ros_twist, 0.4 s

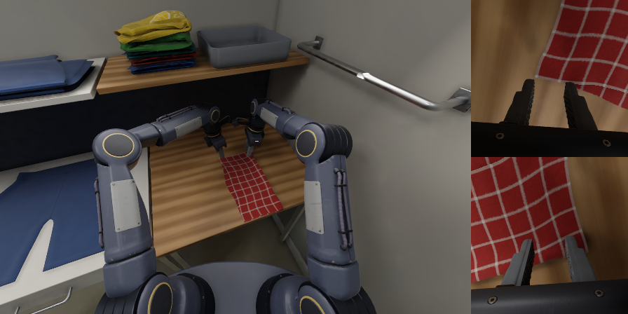R 614 -56 823, -3 19 -98, 99 14 0, 35. L 603 74 818, 6 -13 -99, -86 -51 2, 33. Base. Head 0 47. Camera 53 0 1383, 68 0 -73, 0 -100 0

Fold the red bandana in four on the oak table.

right_twist: {linear: {x: 0.081, y: -0.007, z: -0.035}, angular: {x: 0.02, y: 0.00, z: 0.42}}
right_gripper: {position: 0.035}
left_twist: {linear: {x: 0.019, y: -0.052, z: -0.025}, angular: {x: -0.07, y: -0.07, z: -0.43}}
left_gripper: {position: 0.036}
cmd_vel: {linear: {x: 0.000, y: 0.000}, angular: {z: 0.000}}
head: {pan: 0.00, tilt: 0.00}
